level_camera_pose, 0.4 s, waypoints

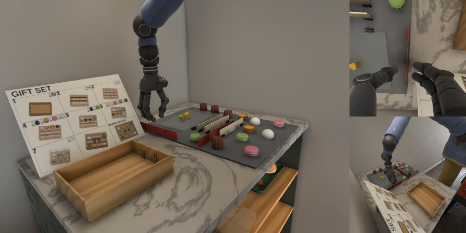R -102 271 881, 0 100 1, -70 1 -71, 34, tips 0 -35 177, 15 21 179, -15 21 179. Base. Camera 1225, -2 30 95, 100 6 0
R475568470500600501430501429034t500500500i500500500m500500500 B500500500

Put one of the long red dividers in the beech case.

R475568470500600501430500429017t500514498i500491498m500491498
